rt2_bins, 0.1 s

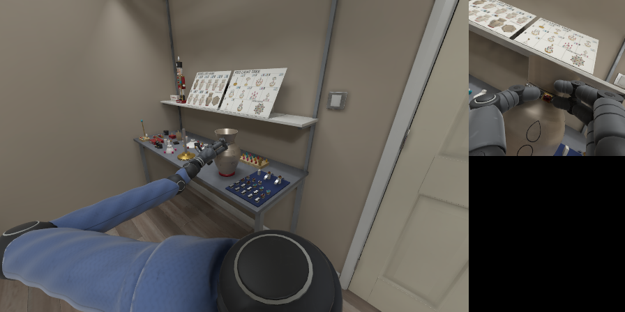R 449 -982 970, -22 -94 27, -87 32 38, 21, tips 0 -23 158, 15 21 160, -15 21 160. Base. Head -72 22. Camera 84 -93 1285, 28 -88 -38, -95 -31 0

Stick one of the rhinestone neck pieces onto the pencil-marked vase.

0 128 129 127 128 128 128 220 128 128 128 128 128 128 128 128 128 128 128 128 128 128
